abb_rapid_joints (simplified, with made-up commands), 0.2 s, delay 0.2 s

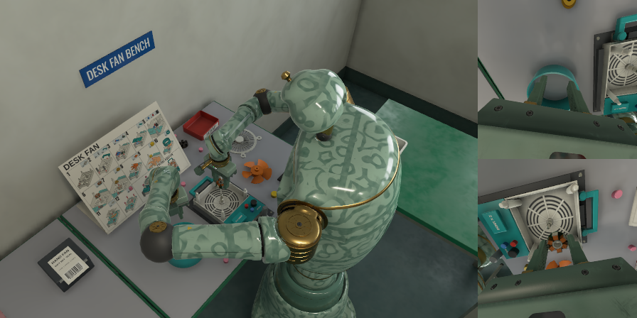R joints 66 25 -77 112 107 -125 54, 390 -74 105, 0 -2 -100, 95 -32 1, 39. L joints 99 27 -112 95 112 -81 47, 483 125 110, 0 1 -100, -70 -72 0, 40. Torso joints 330. Base. Camera 35 716 1231, 22 -61 -76, -94 -34 0
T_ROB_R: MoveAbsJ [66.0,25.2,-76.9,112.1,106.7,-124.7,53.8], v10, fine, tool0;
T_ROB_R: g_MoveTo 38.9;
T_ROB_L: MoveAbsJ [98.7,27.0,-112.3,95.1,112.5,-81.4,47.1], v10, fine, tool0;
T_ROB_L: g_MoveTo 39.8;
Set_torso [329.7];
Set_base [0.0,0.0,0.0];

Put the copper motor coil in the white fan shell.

T_ROB_R: MoveAbsJ [63.1,21.9,-78.3,109.6,101.5,-122.6,54.6], v80, fine, tool0;
T_ROB_R: g_MoveTo 29.0;
T_ROB_L: MoveAbsJ [98.6,27.1,-112.3,95.1,112.5,-81.4,47.1], v10, fine, tool0;
